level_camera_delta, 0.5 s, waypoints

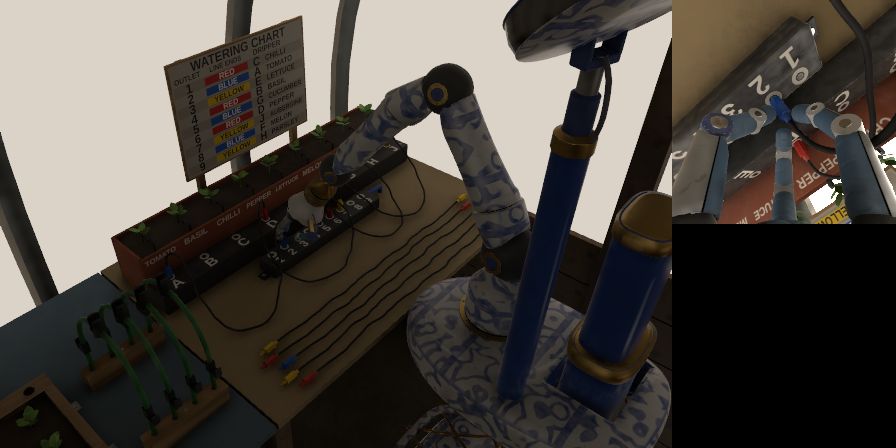R -137 957 1186, -50 85 17, -81 -53 26, 20, tips 0 -18 146, 16 9 147, -15 9 147. Base. Camera 1037, -1 62 79, 100 1 0

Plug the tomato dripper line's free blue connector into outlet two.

R500500500500500500480t500500500i485492493m516491492 B500500500
